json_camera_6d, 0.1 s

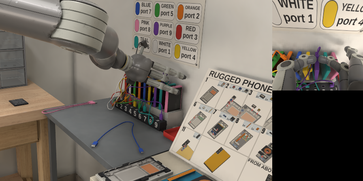R 101 -49 1203, 75 27 61, 56 25 -79, 4, tips 0 -16 158, 30 95 177, 0 12 161, -30 94 177. Base. Camera 473, 4 -96 -29
{"arm": {"position": [0.101, -0.049, 1.203], "rotation": [0.364, -0.931, -0.039, 0.556, 0.251, -0.793], "gripper": 0.004, "thumb": [0.000, -0.016, 0.158], "index": [0.030, 0.095, 0.177], "middle": [0.000, 0.012, 0.161], "ring": [-0.030, 0.094, 0.177]}, "base": [0.000, 0.000, 0.000]}

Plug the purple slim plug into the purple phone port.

{"arm": {"position": [0.101, -0.046, 1.204], "rotation": [0.365, -0.930, -0.037, 0.556, 0.250, -0.793], "gripper": 0.000, "thumb": [0.000, -0.011, 0.156], "index": [0.030, 0.095, 0.177], "middle": [0.000, 0.005, 0.157], "ring": [-0.030, 0.094, 0.177]}, "base": [0.000, 0.000, 0.001]}
